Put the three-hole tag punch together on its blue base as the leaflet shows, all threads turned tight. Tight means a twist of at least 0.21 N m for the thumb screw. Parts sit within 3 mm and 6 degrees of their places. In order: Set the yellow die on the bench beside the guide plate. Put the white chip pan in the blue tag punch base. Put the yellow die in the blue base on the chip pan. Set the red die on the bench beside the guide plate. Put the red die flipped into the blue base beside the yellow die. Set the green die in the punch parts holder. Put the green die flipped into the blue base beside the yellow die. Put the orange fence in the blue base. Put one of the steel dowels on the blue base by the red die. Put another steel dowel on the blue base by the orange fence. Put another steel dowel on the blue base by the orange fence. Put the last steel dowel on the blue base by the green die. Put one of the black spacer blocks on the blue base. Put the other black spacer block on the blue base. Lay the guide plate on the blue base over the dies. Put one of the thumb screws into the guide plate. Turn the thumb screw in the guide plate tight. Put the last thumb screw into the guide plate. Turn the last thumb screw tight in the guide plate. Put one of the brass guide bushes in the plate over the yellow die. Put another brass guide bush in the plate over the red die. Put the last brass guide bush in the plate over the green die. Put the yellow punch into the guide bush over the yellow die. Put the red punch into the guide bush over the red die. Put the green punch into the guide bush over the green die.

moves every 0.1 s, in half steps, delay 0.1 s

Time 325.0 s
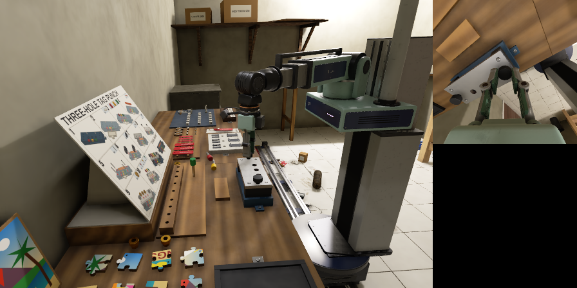C523 R526590443500600500558500581026e546533458

R502510501500660500500
R502510501500660500500
R502510501500660500500
R502510501500660500500
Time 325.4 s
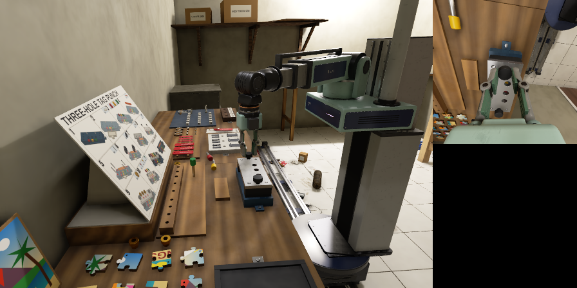C523 R526590443500600500599500510026e546533458

R502510501500652500500
R502510501500612500500
R502510501500566500500
hold
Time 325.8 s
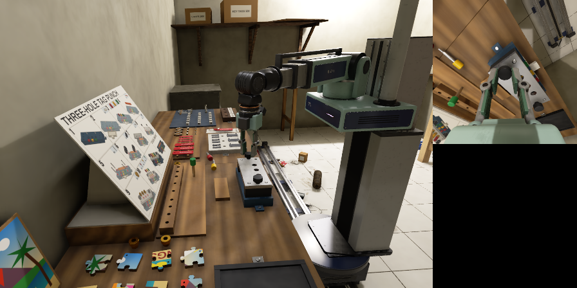C523 R526590443500600499581500441026e546533458

hold
hold
hold
R502510501503502499511
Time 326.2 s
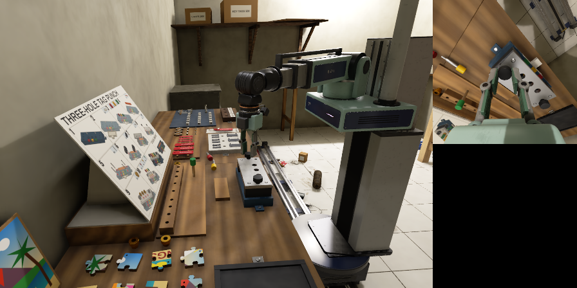C523 R526590443500600499576500435026e546533458

hold
hold
hold
R500498500500492500500
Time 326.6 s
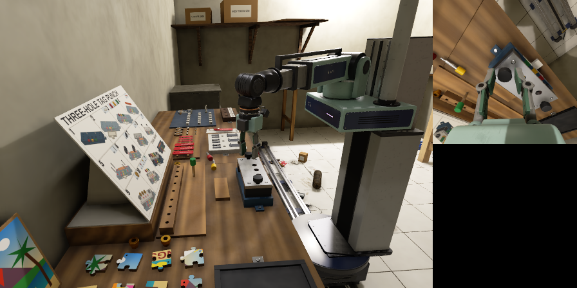C523 R526591443500600500576500434037e546534458

R500498500500450500500
R500498500500402500500
R500500500500364500500
R500500500500344500500
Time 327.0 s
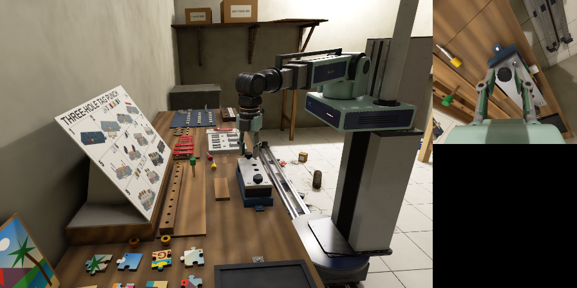C523 R526591443500600500591500459037e546534458

R500500500500336500500
R500500500500334500500
R500500500500334500500
R500500500500334500500
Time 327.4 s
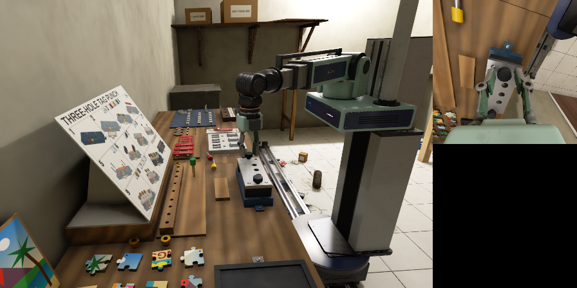C523 R526591443500600500590500544037e547534458

R500500500500334500500
R500500500501334498500
R500500500501334498500
R500500500501332498500
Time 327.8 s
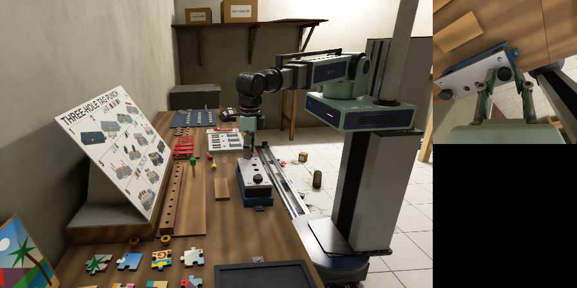C523 R526591443500600500522500598037e547534458

R500500500500332500500
R500500500500332500500
R500502500500334500500
R500502500500334500500
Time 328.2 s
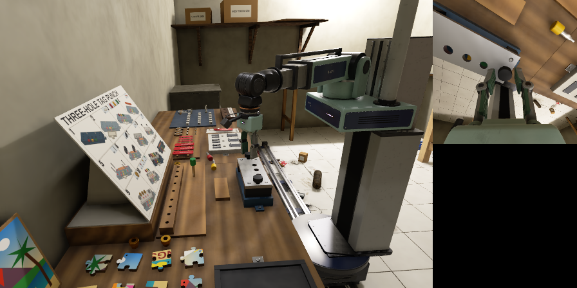C523 R526591443500600500437500578037e547534458

R500500500500334500500
R500500500500334500500
R500500500500334500500
R500500500500334500500
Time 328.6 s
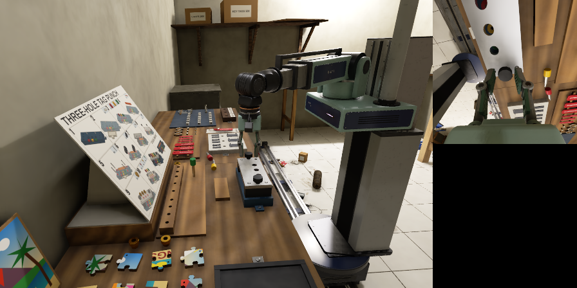C523 R526591443500600500400500499037e547534458

R500500500500332500500
R500500500500332500500
R500500500500332500500
R500500500500334500500
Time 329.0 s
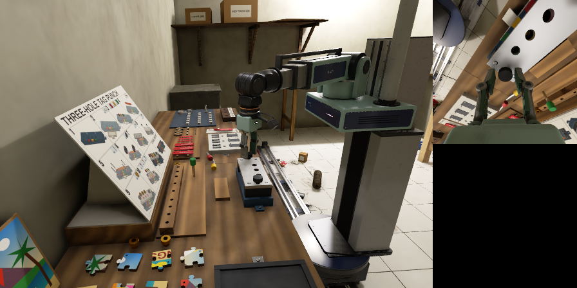C523 R526591443500600500438500421037e547534458

R500500500500334500500
R500500500500342500479
R500500500500384500500
R500500500500432500500
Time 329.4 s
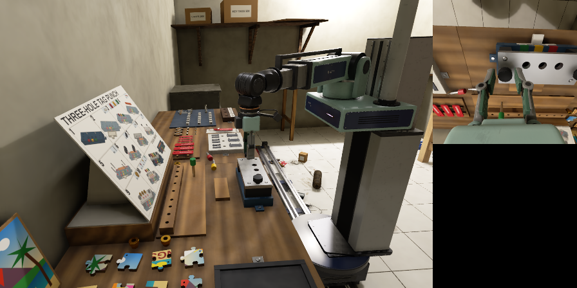C523 R526591443500600500521500402034e546534458

hold
R500500500500498500500
R500500500500546500500
R500502500500598500500
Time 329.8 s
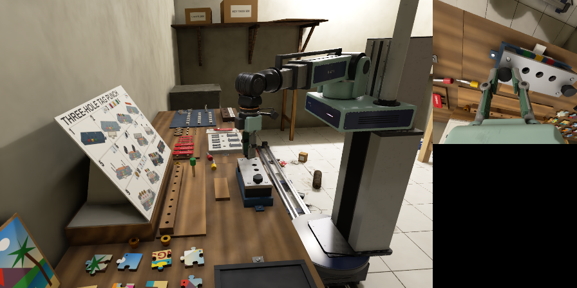C523 R526591443500600500538500408026e546534458

R500502500500638500500
R500502500500656500500
R500502500500664500500
R500502500500666500500
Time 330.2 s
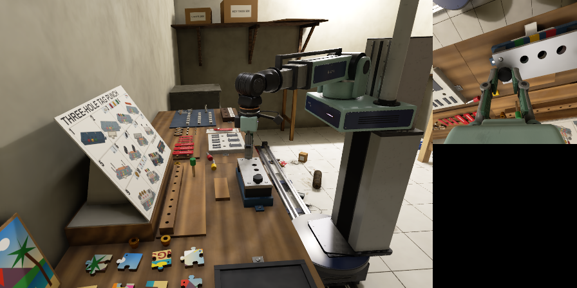C523 R526591443500600500470500405026e546534458

R500502500500666500500
R500502500500666500500
R501502503500666500500
R501502503500668500500
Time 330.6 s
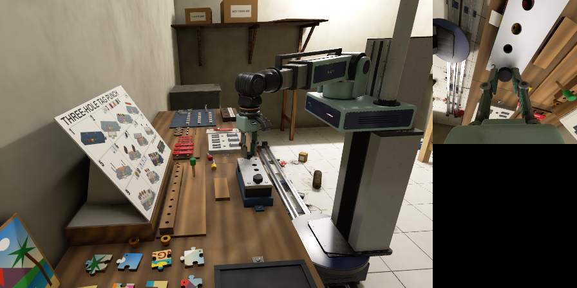C523 R526591443500600500407500464026e546534458

R501502503500668500500
R502502501500668500500
R502502501500666500500
R502502501500666500500
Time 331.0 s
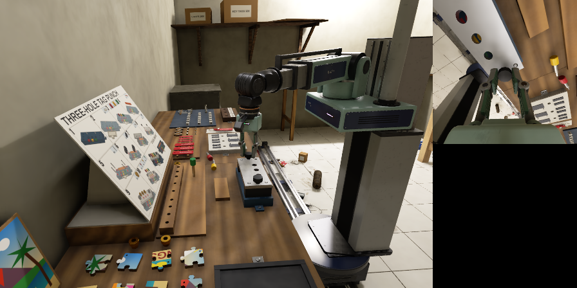C523 R526591443500600500414500551026e546534458

R502502501500666500500
R502502501500668500500
R502502501500668500500
R502502501500668500500
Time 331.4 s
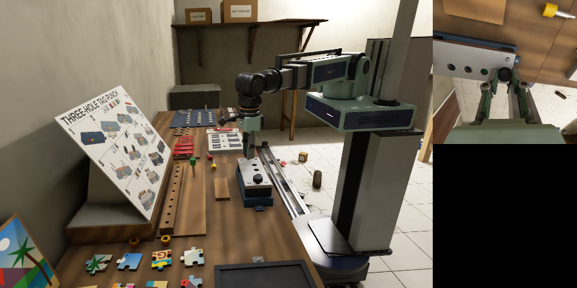C523 R526591443500600500486500599026e546534458

R502502501500666500500
R502502501500666500500
R503502499500666500500
R503502499500666500500
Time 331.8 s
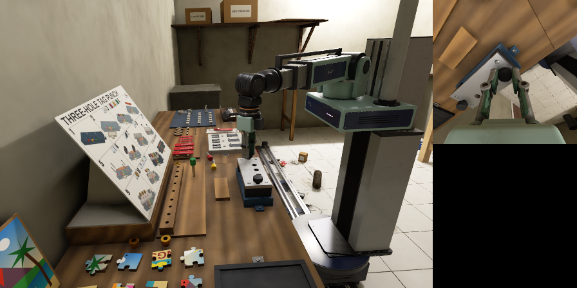C523 R526591443500600500569500573026e546534458

R503502499500666500500
R503502499500668500500
R503502499500668500500
R501502498500660500500
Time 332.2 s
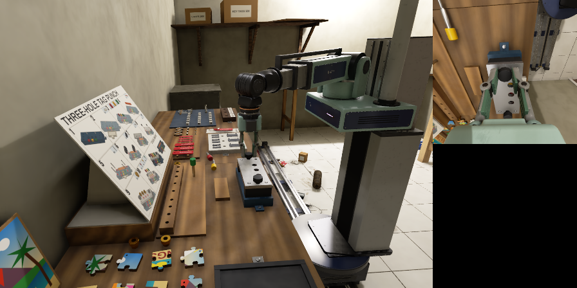C523 R526591443500600500600500491026e546534458

R501502498500616500500
R501502498500568500500
hold
hold
